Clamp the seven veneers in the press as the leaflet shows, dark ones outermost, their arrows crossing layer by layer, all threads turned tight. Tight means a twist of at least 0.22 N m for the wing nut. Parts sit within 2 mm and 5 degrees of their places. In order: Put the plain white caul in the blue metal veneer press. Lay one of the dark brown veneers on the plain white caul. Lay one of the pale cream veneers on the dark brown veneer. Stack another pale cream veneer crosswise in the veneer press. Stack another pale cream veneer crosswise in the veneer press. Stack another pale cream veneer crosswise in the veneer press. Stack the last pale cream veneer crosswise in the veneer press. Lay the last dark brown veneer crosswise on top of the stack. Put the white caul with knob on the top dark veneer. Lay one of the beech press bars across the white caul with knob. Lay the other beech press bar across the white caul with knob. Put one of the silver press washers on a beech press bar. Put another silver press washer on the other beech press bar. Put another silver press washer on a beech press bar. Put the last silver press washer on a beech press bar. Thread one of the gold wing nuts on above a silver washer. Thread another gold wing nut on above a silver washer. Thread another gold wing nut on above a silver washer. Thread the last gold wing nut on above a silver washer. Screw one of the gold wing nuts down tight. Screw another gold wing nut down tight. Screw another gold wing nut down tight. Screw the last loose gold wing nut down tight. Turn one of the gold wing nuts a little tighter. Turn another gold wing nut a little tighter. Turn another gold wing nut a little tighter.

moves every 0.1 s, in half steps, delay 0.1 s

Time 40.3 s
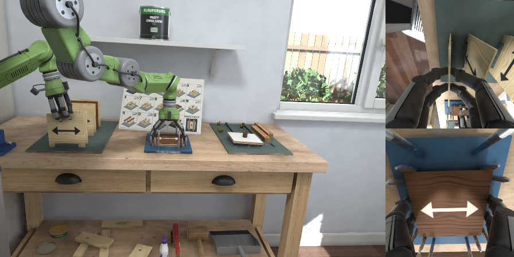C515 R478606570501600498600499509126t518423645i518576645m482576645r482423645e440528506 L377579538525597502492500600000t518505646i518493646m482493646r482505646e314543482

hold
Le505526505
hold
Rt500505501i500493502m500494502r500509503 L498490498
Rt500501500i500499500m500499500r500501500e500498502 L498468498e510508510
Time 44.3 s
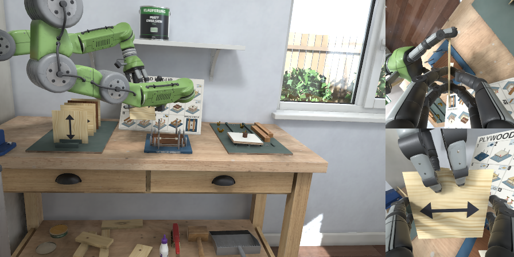C515 R448567567428537559568518571126t518422644i518578644m482578644r482421644e436537477 L446554571532593480429537560000t518505646i518493646m482493646r482505646e369505532

Rt500501499i500496501m500496501r500505501 L495498497
Rt500504501i500490503m500490503r500510503
Rt500507502i500486505m500486505r500513505
Ri500488504m500487504r500513505
Rm500488504
Rm500489504
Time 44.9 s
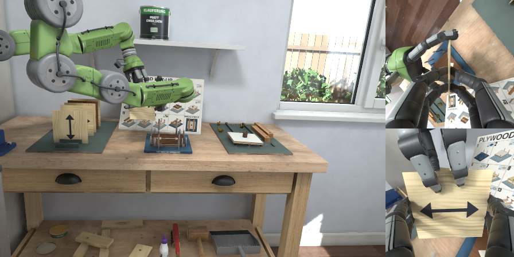C515 R448567567428537559568518571126t518423644i518576645m482576645r482422644e436537477 L446554571532593480429537560000t518505646i518493647m482493646r482506646e369505532

hold
Lt500475485i500536476m500534477r500467478
Lt500491496i500514494m500513494r500487494
L496496499t500501500i500499500m500499500r500500501
Lt500501500r500501500
L496494499t500501499i500499499m500499499r500501499
L493478505t500502499i500499499m500499499r500502499
L488460514t500506499i500495499m500495499r500505499
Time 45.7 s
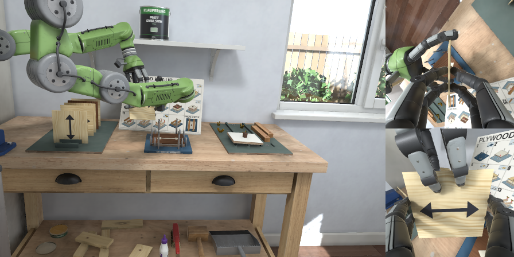C515 R448567567428537559568518571126t518423644i518576645m482576645r482422644e436537477 L446553571532593480429537560002t518508647i518490647m482491646r482508646e368505532

L479452518502502500500t500512500i500489500m500488500r500512500
L465456519504506499500
L432472516510516500500i500494500m500494501
R500498498499498496500 L397492513514526499500i500498500
R514502501496486480500 L381514495518532501500
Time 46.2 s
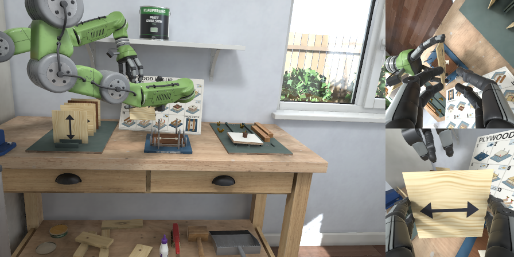C515 R448567567428537559568517571126t518423644i518576645m482576645r482422644e436537477 L435543576531594483435534568024t518520646i518480647m482480646r482520646e364501533

R531508505493474461500 L379532473520534500500
R548514508488464445500 L386546456520536500500
R559518510484456434500 L392554444519536503500
R561522511483452428500 L396558442519534503500
R557526510485452426500 L396560442519534503500
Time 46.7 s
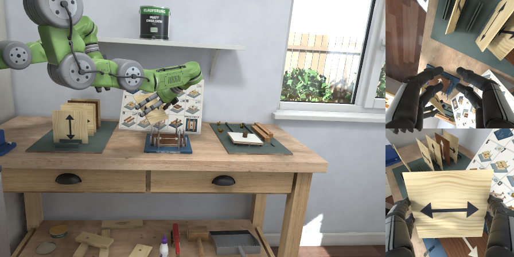C515 R460572568438572532545499589126t518423644i518576645m482576645r482422644e445528490 L404554567528596493460518590024t518520647i518480646m482480647r482520646e343520517

R550532509485452426500 L394558442517536503500
R544540506485454426500t500508503i500490504 L396554442517534503500
R540558505485456430500 L414548451514528501500
R533574504489462437500e476528514 L434538461511522502500e461550450
R521572504493478461500 L464522478505512503500
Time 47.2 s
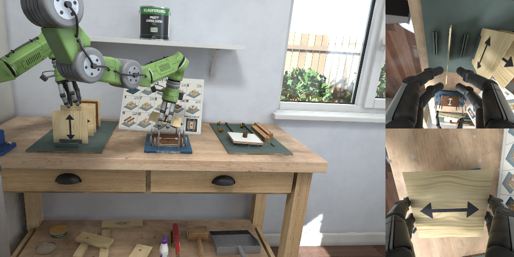C515 R475586570488599503499497600126t518423644i518577645m482577645r482423644e442529503 L379568553527596502487502599024t518520647i518480646m482480647r482520646e323537495

R508562501499490482500 L488508492500504502500
R504534499
R500512498
hold
R495498497
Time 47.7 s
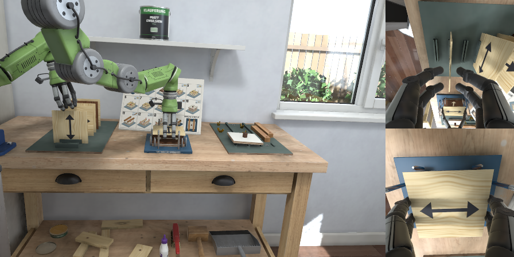C515 R478597571500600501491499600126t518423644i518577645m482577645r482423644e438533503 L376570551526597502491500600024t518520647i518480646m482480647r482520646e320541491

hold
hold
hold
hold
L502500498
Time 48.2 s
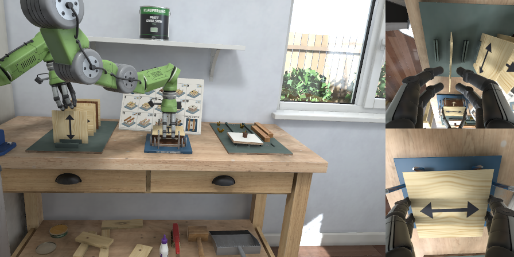C515 R478597570501600501491499600126t518423644i518577645m482577645r482423644e438533503 L376570551526597502491500600024t518520647i518480646m482480647r482520646e320541491

R500498498 L502500498
L500500498
hold
hold
R498502498 L498518498t500497500i500503500m500503500r500498500
R497506496498502498500 L498536500t500495500i500505500m500505500r500496500
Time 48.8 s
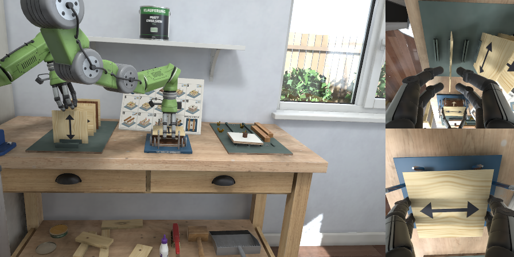C515 R478597570501600501491499600126t518423644i518577645m482577645r482423644e438533503 L376572551526597502491500600023t518519646i518481647m482481647r482520646e320542491

R497508496 L498540500m500505500r500496500
R498510498 L498534500t500495500i500505500m500505500r500496500
R498512498 L498520498t500495500i500505500m500505500r500496500
R498512498 Lt500495500i500505500m500505500r500496500
R500512498 Lt500495500i500505500m500505500r500496500
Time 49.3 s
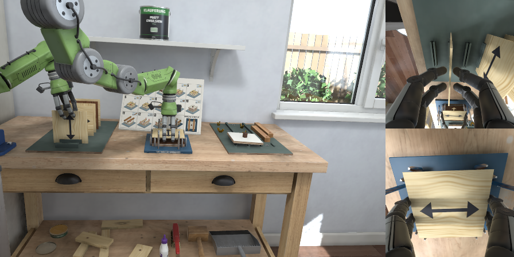C515 R478600570501600500492500600126t518423644i518577645m482577645r482423644e438533503 L376579552526597502491500600009t518512647i518487647m482487647r482515646e320545490

R500514498 Lt500495500i500505500m500505500r500496500
R498514498 Lt500495500i500505500m500505500r500496500
R498514498 Lt500499500i500505500m500505500r500495500
R498514498 Lt500500499i500500499m500500499r500495500
R497512496t500508503m500490504r500511504 Lt500500499i500500499m500500499r500495500
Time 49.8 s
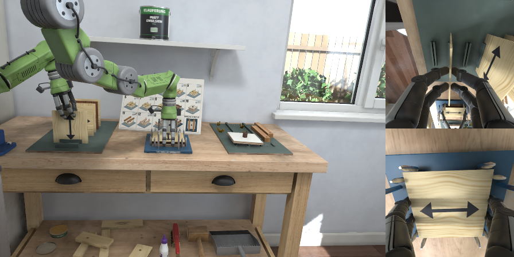C515 R478605570501600500492500600126t518423644i518577645m482577645r482423644e438534504 L376579552526597502491500600000t518509647i518492647m482492648r482509647e320545490

R500506498 Lt500491496i500511495m500512495r500491496
Lt500479489i500530483m500530483r500474484
Lt500469481i500542469m500543468r500461470
L500498500t500467477i500544465m500544464r500458465
R498502498t500506502i500492503m500492503r500508503 L500494500t500468478i500543466m500543465r500459467
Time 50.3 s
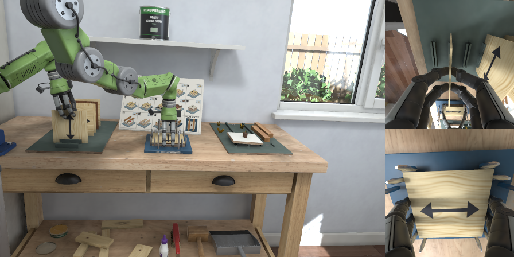C515 R478606570501600500492500600126t518423644i518577645m482577645r482423644e438535504 L376579552526597502491500600000t518506646i518494646m482494646r482506646e320545490

Rt500502501i500497501m500497501r500503501 L500476500
Rt500499500i500501500m500501500r500499500 L504458497500502500500
Rt500499499i500501499m500501499r500499499 L521452490
Rt500499499i500502499m500502499r500498499 L544454486500498500500
Rt500498498i500502498m500502498r500498498 L576462492496490501500
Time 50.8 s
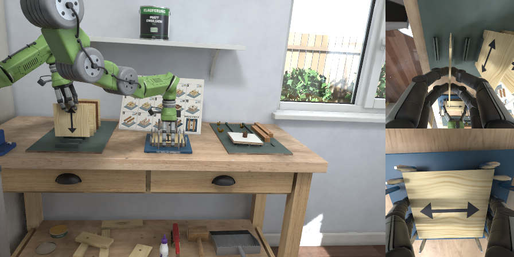C515 R478606570501600500492500600126t518421643i518579644m482579644r482421643e438535504 L380570551526597502491500600000t518506646i518494646m482494646r482506646e321542492

R500494498t500493496i500506496m500506496r500494496 L600470504488482500500
R500468498t500491494i500508494m500508494r500492494 L610474525482472499500
R500436498500500502500t500493496i500507496m500507496r500494496 L609476541478462500500
R497410496501504508500 L607476550475458498500
R495398493503512516500i500502499m500502499 L605476550475456498500
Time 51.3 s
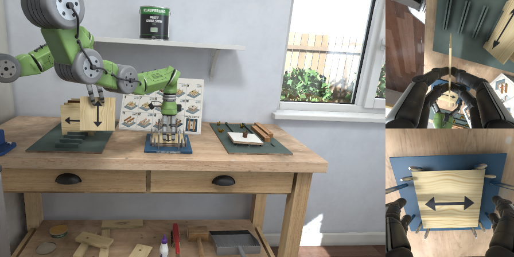C515 R478594570499600501493499600126t518412637i518587638m482587638r482413638e439531503 L411563558525596491464517592000t518506646i518494646m482494646r482506646e343527511

R489408484507526537500r500499500 L603474551477456498500
R484422477511540559500 L603474551477456498500
R477436472514548569500e535460492 L602476547477458498500e575440568
R466448470515550570500e535474457 L598476537481462497500e541474537
R458456469515548572500e519494448 L575476513489474496500
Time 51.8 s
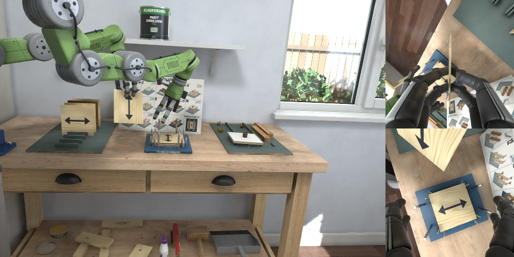C515 R472575565456587520532495595126t518412637i518588638m482588638r482412638e447521495 L439557571530593480433535565000t518506646i518494646m482494646r482506646e365511530

R450458470515548572500 L550476493493486497500
R444462470515548570500e487536437 L521484490
R440466472514546569500e468548435 L501494496
R435480491512536557500
R433496514509526541500
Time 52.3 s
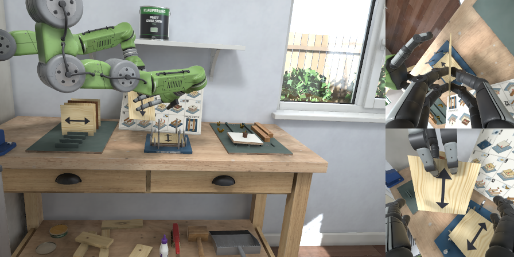C515 R457565560430547554566514573126t518412637i518588638m482588638r482412638e440529478 L447553570532593480429537560000t518506646i518494646m482494646r482506646e369506532

R442512527506514523500
R458516528
R477510516
hold
hold
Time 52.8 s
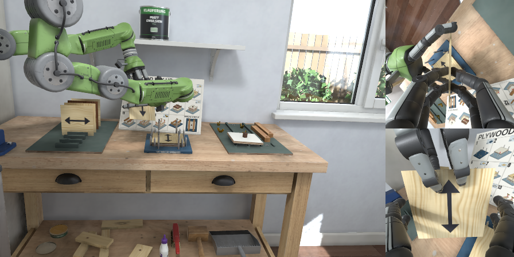C515 R448568566429538560569519570126t518412637i518588638m482588638r482412638e435533476 L447554570532593480429538560000t518506646i518494646m482494646r482506646e369506532

hold
hold
hold
Lr500460468
hold
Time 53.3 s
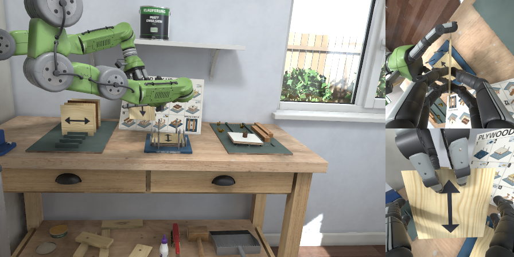C515 R448567566429538560569519570126t518412637i518588638m482588638r482412638e435533476 L447554570532593480429538560000t518506646i518494646m482494646r482506646e369506532

hold
R496498499 L495496497
hold
L493498497
hold
hold
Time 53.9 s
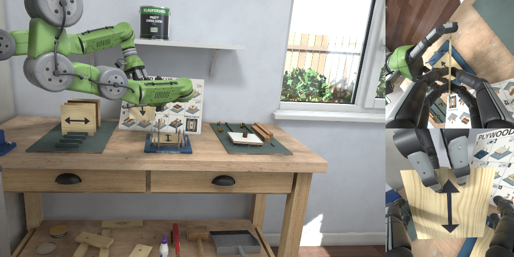C515 R447567566429538560569519570126t518412637i518588638m482588638r482412638e435533476 L446554570532593480429538560000t518506646i518494646m482494646r482506646e369506531

R498494498500500502500t500506504i500495504m500494504r500506504
R500492498503498504500t500511507i500489507m500489507r500511507
Rt500512508i500488508m500488508r500512508
Rt500510506i500488506m500489506r500511506
Rt500505502i500495503m500495503r500502501
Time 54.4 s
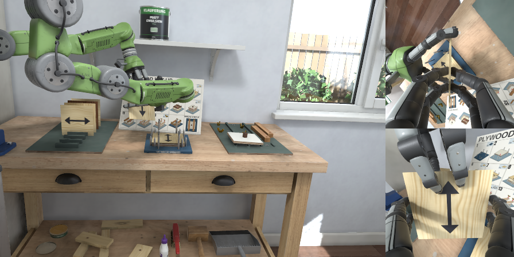C515 R448567566428536559568520571126t518422644i518578644m482579644r482421644e436533477 L446554570532593480429538560000t518506646i518494646m482494646r482506646e369506531

Rt500499499r500505502
Rt500502500i500490504m500490504r500511504
Rt500506502i500484505m500484505r500517506
Rt500508503 Lt500468477i500543465r500460469
Ri500486504m500487504
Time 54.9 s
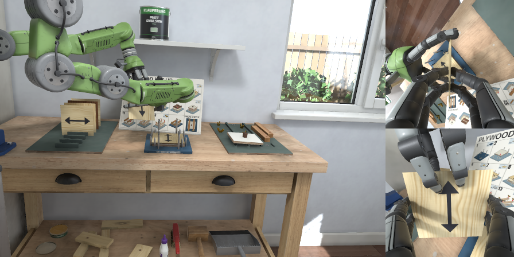C515 R448567566428536559568520570126t518422644i518576645m482576645r482422644e436533477 L446554570532593480429537560000t518506646i518494646m482494646r482506646e369506531

Ri500488504r500517506 L498498498
hold
Lt500475484i500535476m500535476r500468479
Ri500487504 Lt500491496i500513494m500513494r500488495
L496496499t500501500i500500501m500500501r500500501
Lt500501500i500499500m500499500r500501500
L496494499t500501499i500499499m500499499r500501499
L495478505t500501499i500498499m500499499r500501499
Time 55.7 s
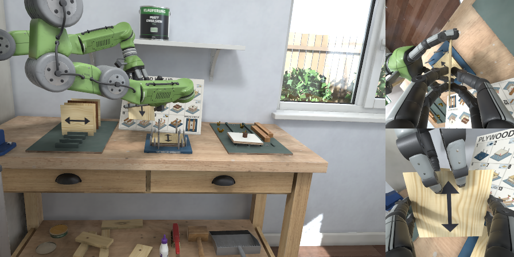C515 R448567566428536559568520570126t518423644i518576645m482576645r482423645e436533477 L446553570532593480429538560001t518509646i518492647m482492647r482509647e369506532

L490460514t500505499i500494499m500494499r500505499
L484452521502502500500t500512500i500488500m500487500r500512500
L472456523504504501500i500490500m500489500r500510500
L441470531510514500500t500506501i500493501r500507501
R500498500499498496500 L407490537514526499500
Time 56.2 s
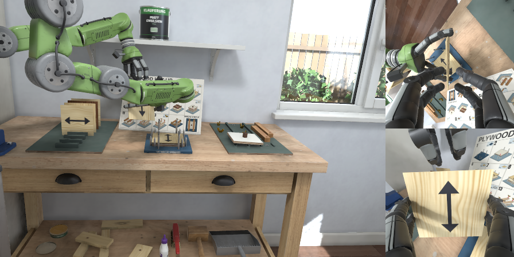C515 R448567566428536559568520570126t518422644i518576645m482576645r482423645e436533477 L442543576531593481431536563023t518520646i518482646m482481646r482519646e368500534

R515502503496488480500 L386512533518532499500
R532508506491474461500 L378528520520534500500
R546514510488462443500 L379546506521536502500
R557518514486454433500 L384556497521536502500
R559522514485452428500 L383560493520536500500
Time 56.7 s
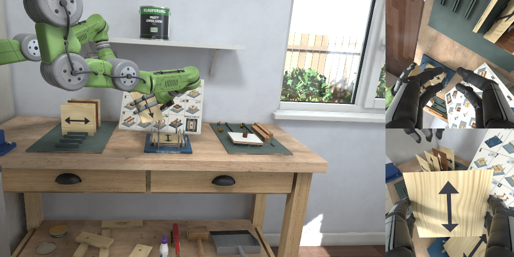C515 R456570567433562540554504584126t518422644i518576645m482576645r482423645e443528485 L411550582528596490454522586024t518520647i518480647m482480646r482520647e351513530

R557528510485452426500 L382560491518536501500
R550532509484452424500 L382560489519534503500
R546540508484452424500 L386558490519532503500
R540558507485454430500 L403548491516528501500
R533572504487460437500 L428536493512522500500
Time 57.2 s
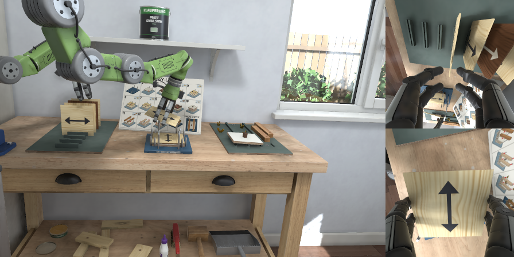C515 R473581570478597507508495600126t518422644i518576645m482576645r482423645e444524501 L381566580526597500483504599024t518520647i518480647m482480646r482520647e333533517

R521572502493476459500 L460522495506512501500
R508562499499490482500 L487508496
R504538497t500508503r500515505e494524499
hold
hold
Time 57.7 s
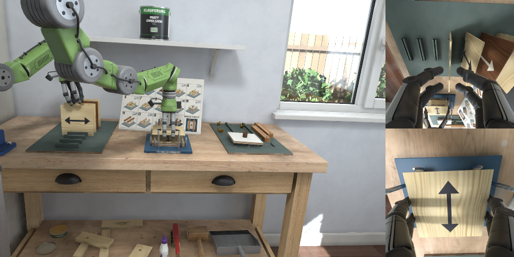C515 R478597570501600500491500600126t518423644i518576645m482576645r482423645e438534503 L374570579526596503491500600024t518520647i518480647m482480646r482520647e328539512

hold
hold
hold
R498502498 L498518500t500497500i500503500m500502500r500497500
R498506498500502498500 L498536500t500495500i500505500m500504500r500495500
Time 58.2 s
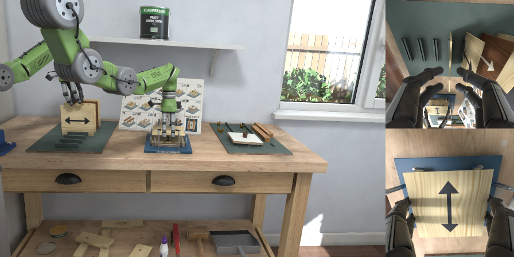C515 R478597570502600500492500600126t518423644i518576645m482576645r482423645e438535503 L374570579526597503491500600024t518520647i518480647m482480646r482520647e328539512

R498508498 L498540498500502500500t500495500i500505500m500504500r500495500
R498508498 L497534496t500495500i500506500m500504500r500495500
R497508496498500500500 L497520496t500495500i500506500m500504500r500495500
R497510496 Lt500495500i500506500m500504500r500495500
R498512498 Lt500495500i500506500m500504500r500495500
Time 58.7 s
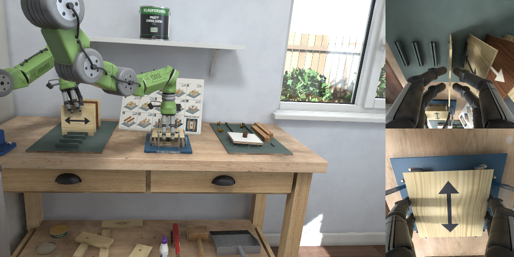C515 R478599570502600499493501600126t518423644i518576645m482576645r482423645e438535503 L373579579526597502492500600008t518512647i518488647m482485646r482513647e327543511

R498514498 Lt500495500i500506500m500504500r500494500
R500514498 Lt500495500i500506500m500504500r500494500
R497514496 Lt501500500i500501499m500505500r500495500
R498512498 Lt500501499m500505500r500499499
R498512498 Lm500505500
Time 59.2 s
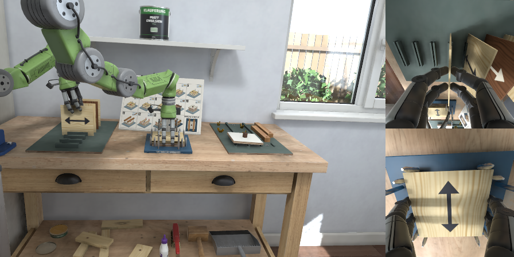C515 R478604570502600499492501600126t518423644i518576645m482576645r482423645e438536504 L374579579526597502492500600002t519509647i518491647m482491647r482508648e327543511

Lt500486494i500521490m500516492r500481490
Lt500474486i500536478m500532479r500464477
Lt500467478i500545464m500541465r500454463
Lm500541466r500456464
Rt500509503m500488504
Lr500457465
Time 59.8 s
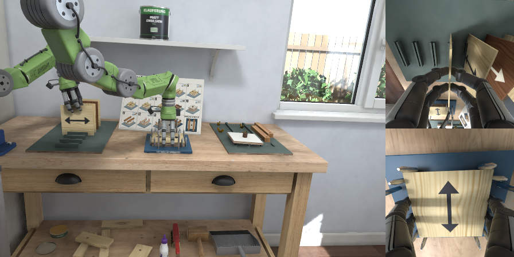C515 R478605570502600499492501600126t518423644i518576645m482576645r482423645e438536504 L373579579526597502492500600000t518506646i518494646m482494646r482506646e327543511

L500498498
L502498498
hold
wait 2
Rt500504502i500494503m500494503r500507503 L498478498
Rt500501500i500500501m500500501r500500501 L502458500
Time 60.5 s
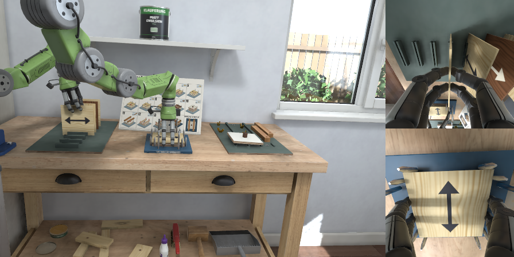C515 R478605570502600499492501600126t518423644i518576645m482577645r482423645e438536504 L374578579526597502492500600000t518506646i518494646m482494646r482506646e327543511

Rt500499499i500501500m500501499r500499499 L520456500
Rt500498499i500501500m500501499r500499499 L545460502
Rt500498499i500501500m500501499r500499499 L578466506
R500494498t500497498i500502499m500502498r500497498 L605474507
R500468498t500493495i500509493m500508494r500492494 L617478505500498500500
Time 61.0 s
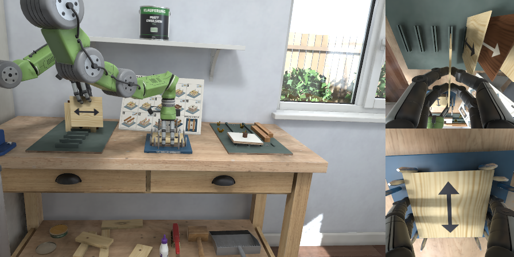C515 R477605570502600499492501600126t518420643i518580644m482579643r482420643e438536504 L390567581525597502492500600000t518506646i518494646m482494646r482506646e336535518

R499436496t500492495i500509493m500510494r500491494 L619476505498496500500
R497410494501506508500m500507496r500494496 L617474497489480498500
R494400491504514520500 L614472488479460498500
R491410481509528541500i500501500 L608472478469444499500
R485428474513540561500 L605472473461432499500m500540468
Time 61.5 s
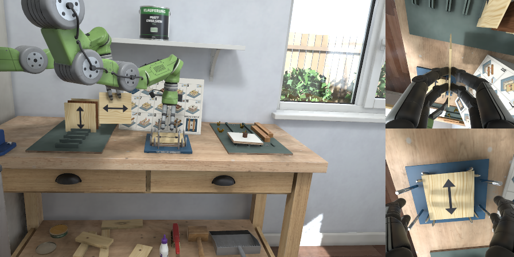C515 R477585569492600503500497600126t518412637i518588637m482588638r482412638e439531503 L420562580525597495471512595000t518506646i518494646m482494646r482506646e352523526

R477440472514546569500e537464489 L602472469459430499500e560434528
R466448472515548570500i500499500e533476457 L596472466463438499500e533470516
R456458471517548570500 L573474466477458498500
R450460470517548570500 L545478469487478498500
R444464470515548572500 L519486480
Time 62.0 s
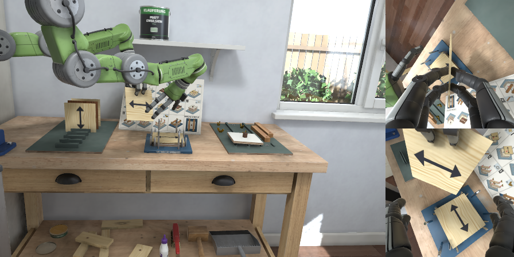C515 R466570562440572534550500587126t518412637i518588638m482588638r482412638e447523488 L446555571531593480429537560000t518506646i518494646m482494646r482506646e369507532

R441466476516546568500 L501494494500498498500
R438482493514536556500 L496498499
R435498514509524541500
R444510526504512524500
R458516528
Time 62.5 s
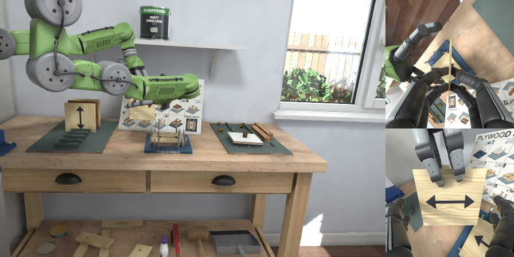C515 R451565562429539559569518570126t518412637i518588638m482588638r482412638e438530476 L446554570532593480429537560000t518506646i518494646m482494646r482506646e369507532

R477510516
hold
R497498496502502500500
hold
R495498497 L495496497
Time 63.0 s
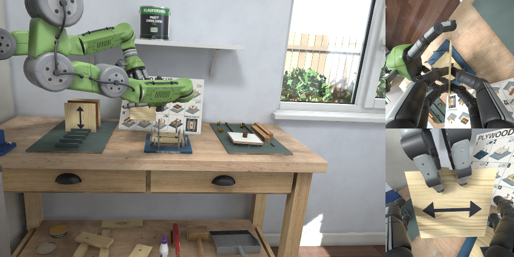C515 R448567566429537560569519570126t518412637i518588638m482588638r482412638e435532476 L447554571532593480429537560000t518506646i518494646m482494646r482506646e369507532

hold
hold
hold
hold
L495498497
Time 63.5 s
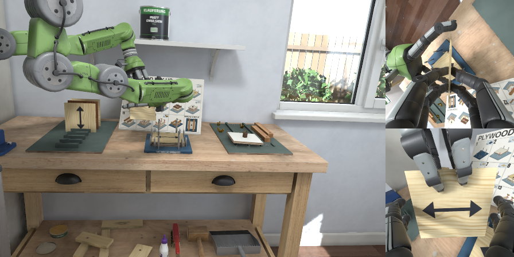C515 R448567566429537560569519570126t518412637i518588638m482588638r482412638e435532476 L447554571532593480429537560000t518506646i518494646m482494646r482506646e369507532

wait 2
L496498499
hold
R498498500t500506504i500495503m500493504r500506504
R501496504502498500500t500511507i500490507m500488507r500512507
R501496504t500512508i500489508m500488508r500512508
Rt500510505i500489506m500489505r500511505
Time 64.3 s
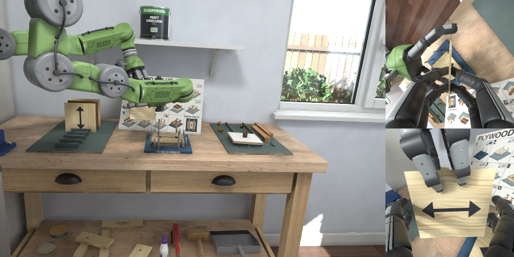C515 R448567566429537560569519570126t518417641i518584640m482583641r482417641e436532477 L446554571532593480429537560000t518506646i518494646m482494646r482506646e369507532

Rt500497498i500499500m500499500r500501500
Rt500499498i500495501m500495501r500505501
Rt500504501i500490503m500489504r500511504
Rt500506502i500488504m500487504r500513504
Ri500489504 Lt500469478i500545463m500540469r500457466
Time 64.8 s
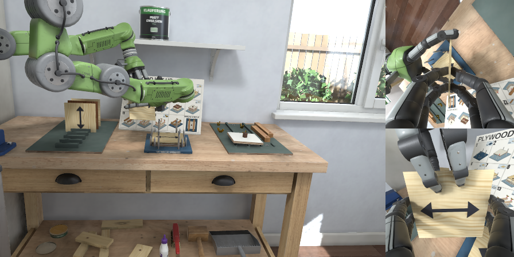C515 R448567566429537560569519570126t518423644i518577644m482576644r482423644e436532477 L446554571532593480429537560000t518506646i518494646m482494646r482506646e369507532

Rm500489504
hold
Rr500512505
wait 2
Lt500475485i500536475m500532479r500465477
L496496499t500491496i500514494m500512495r500487494
Lt500501500i500500501m500500501r500500501
L496494501t500501500i500499500m500499500r500501500
R498498498 L493478507t500501499i500499499m500499499r500501499
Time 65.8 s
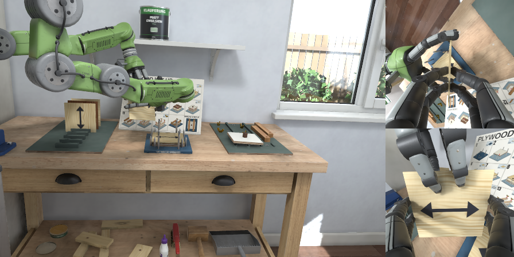C515 R448567566429537560569519570126t518423644i518577644m482576644r482423644e436532477 L446554571532593480429537560000t518508646i518492647m482491647r482508647e369507532

L490460514t500501499i500499499m500499499r500501499
L484452521502502500500t500505499i500494499m500495499r500506499
L470454526504506499500t500513501i500488500m500489500r500513500
L438472538510516500500t500510501i500489500r500511500
R500498500500498498500 L407492549516526499500i500493500
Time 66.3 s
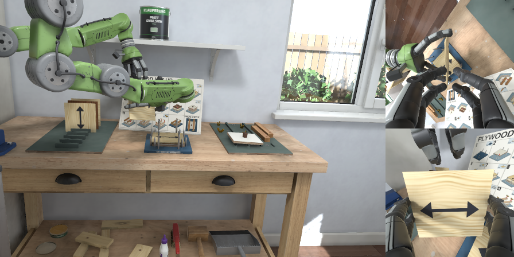C515 R448567566429537560569519570126t518423644i518576644m482576644r482423644e436532477 L439543578531593482433535565021t518519646i518482647m482483646r482518646e366501535

R513502504496488480500 L387514547518532501500i500498500
R532508506493474461500 L378532536520534500500
R548514510488462445500 L379546526520536500500
R557518510484454434500 L381554517518536501500
R559522510483452428500 L381558515519534503500
